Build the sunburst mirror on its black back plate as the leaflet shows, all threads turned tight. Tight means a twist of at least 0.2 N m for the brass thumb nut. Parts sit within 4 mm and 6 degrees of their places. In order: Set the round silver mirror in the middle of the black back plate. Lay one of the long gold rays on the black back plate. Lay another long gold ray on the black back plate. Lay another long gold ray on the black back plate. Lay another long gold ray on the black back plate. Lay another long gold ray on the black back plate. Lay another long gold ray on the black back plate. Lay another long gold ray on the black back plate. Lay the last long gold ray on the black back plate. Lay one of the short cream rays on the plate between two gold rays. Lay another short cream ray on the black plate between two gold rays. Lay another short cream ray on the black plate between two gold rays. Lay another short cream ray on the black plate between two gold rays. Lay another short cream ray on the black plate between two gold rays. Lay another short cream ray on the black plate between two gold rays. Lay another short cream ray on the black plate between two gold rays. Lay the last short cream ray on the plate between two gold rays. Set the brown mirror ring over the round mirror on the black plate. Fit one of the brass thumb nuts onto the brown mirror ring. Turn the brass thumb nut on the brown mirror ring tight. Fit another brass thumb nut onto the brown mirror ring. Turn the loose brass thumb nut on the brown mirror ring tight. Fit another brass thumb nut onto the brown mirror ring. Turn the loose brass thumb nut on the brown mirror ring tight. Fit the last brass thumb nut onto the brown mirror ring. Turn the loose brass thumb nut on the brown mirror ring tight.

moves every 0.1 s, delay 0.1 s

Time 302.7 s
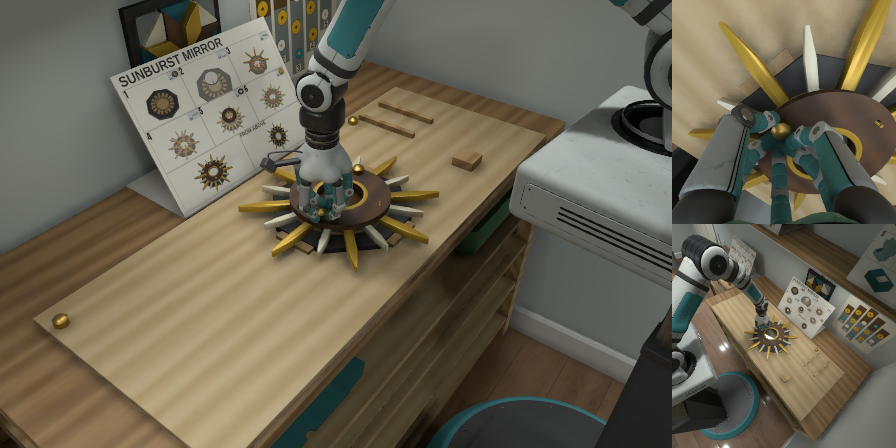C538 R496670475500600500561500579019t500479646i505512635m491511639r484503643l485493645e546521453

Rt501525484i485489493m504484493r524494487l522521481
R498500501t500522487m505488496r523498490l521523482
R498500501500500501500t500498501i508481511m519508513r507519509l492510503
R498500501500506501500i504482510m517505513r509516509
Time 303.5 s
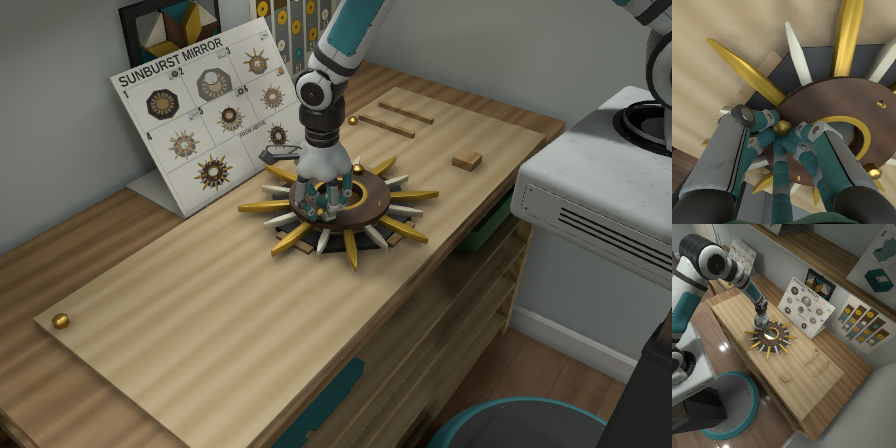C538 R495669475500600500577500564019t500477647i510510643m496512645r487509648l482493647e546521453

R497505499500511500500i496488504m509494503
R498506499500506500500i494489505m510495501
Rt500507497i490491501m504487496r510492494l508502496
Rt500508497i493490497m503485495r511490493l510503496
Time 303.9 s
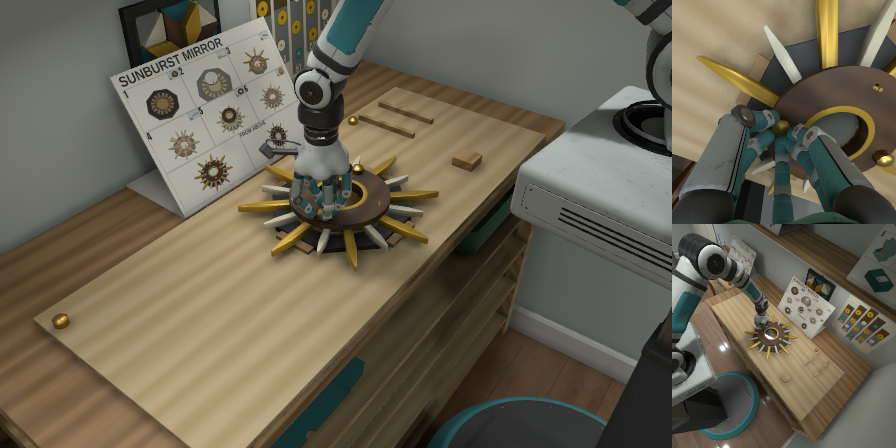C538 R495668475500600501586499552019t500478647i507510646m496513647r488511649l480494647e546521453

R499508498i493490495l509503496
R499508498499499501500t500504498i496497496m499492496r509493495l506502497
Rt500501499i497498500m501497499r502498499l501501499
R498507499500498500500t500499500i499500501m500501500r499501500l499500500
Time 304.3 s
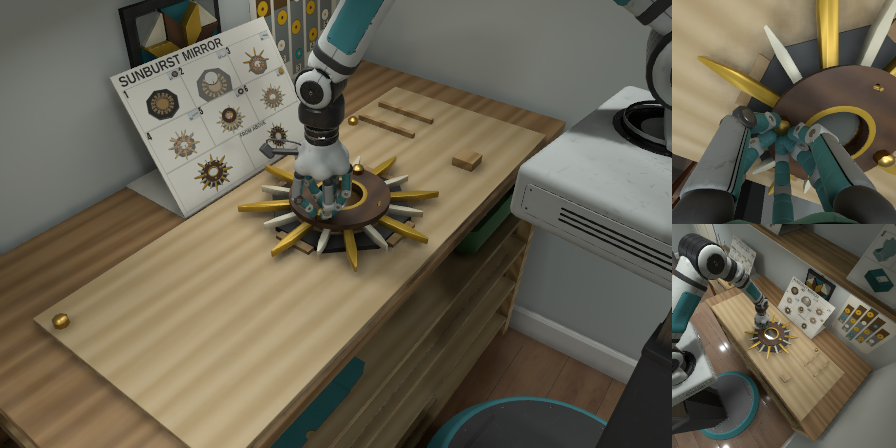C538 R495668475500600501586500552016t500480646i509510645m495512646r489510649l483494646e546520453

R499507499500496500500r499501500l498499500
R499507499500494501500t500498501i501498501m502500500r499500500
R500506499499487501500t500498500i502497501r501500499l498498501
R501505499499478500500t500496500i505495501m505500500r501502499l497498501
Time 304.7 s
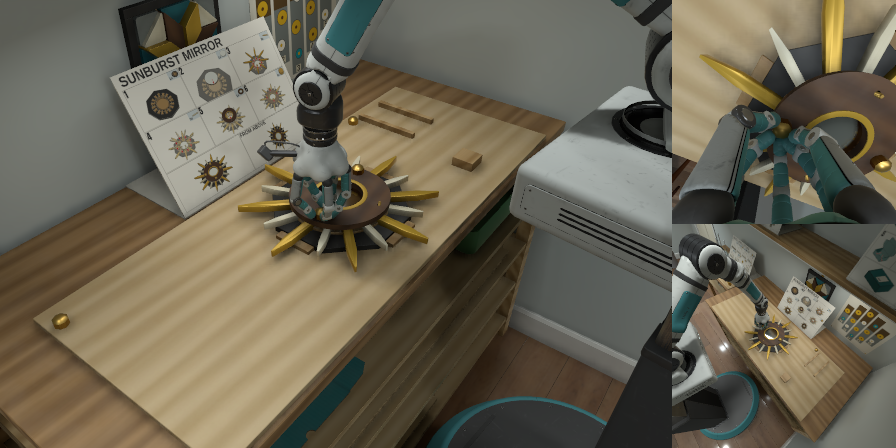C538 R494669475500600501582500558024t500479646i507513644m493517646r484513650l480495646e546521453

R501504499500467500500t500493500i511489502m512503500r498506498l493497500
R500503499500458501500t500491500i520485503m515508501r495511498l491497500
R500501499500455501500i522477502m521508500r495512498l493498500
R502500499500456500500t500497500i520480501m518505500r497511499l497499500
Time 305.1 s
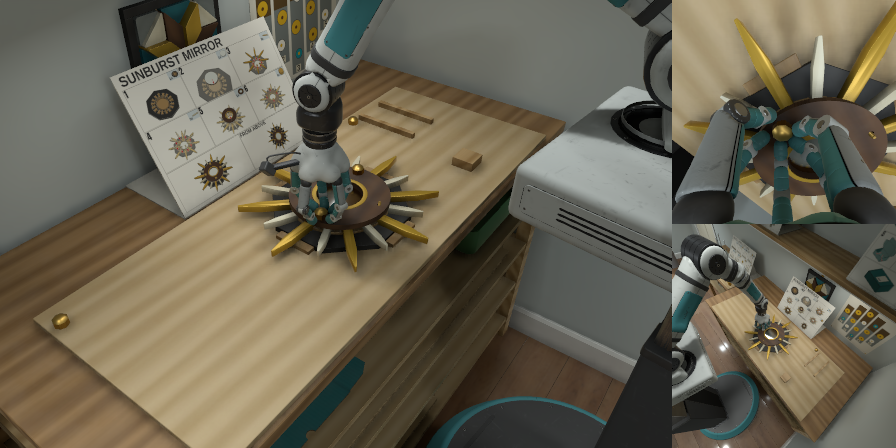C538 R494670474500600500542500591035t500470646i520503645m505521646r482518646l473491646e546521453

R502499500500457500500t500500501i505491501m510501500r500507499
R502499500500457500500t500502501i497499502m502499501r502500501l500500501
R502498500500457500500t500503500i494502501r502497501
R501498500500457500500t500503500l501500501
